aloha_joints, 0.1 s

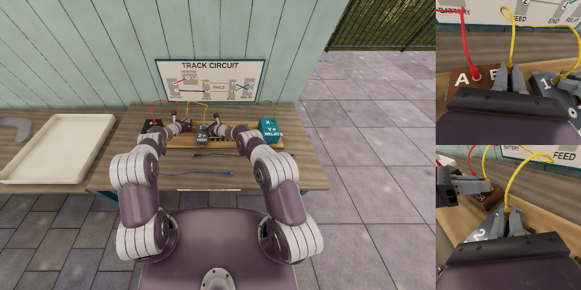R joints -15 63 38 36 123 33 38, 686 85 68, 64 64 -42, 71 -70 0, 12. L joints 10 54 55 29 124 32 38, 724 208 73, 86 -29 -43, -32 -95 0, 12. Torso joints 733. Base. Camera 19 2 779, 59 0 -81, 1 -100 0
[0.174, 0.943, 0.953, 0.498, 2.168, 0.554, 0.662, 0.12, -0.262, 1.101, 0.671, 0.634, 2.147, 0.577, 0.664, 0.12, 0.733, 0.000, 0.000, 0.000]

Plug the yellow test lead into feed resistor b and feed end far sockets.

[0.174, 0.943, 0.955, 0.494, 2.172, 0.554, 0.658, 0.00, -0.263, 1.095, 0.680, 0.633, 2.156, 0.579, 0.653, 0.00, 0.733, 0.000, 0.000, 0.000]
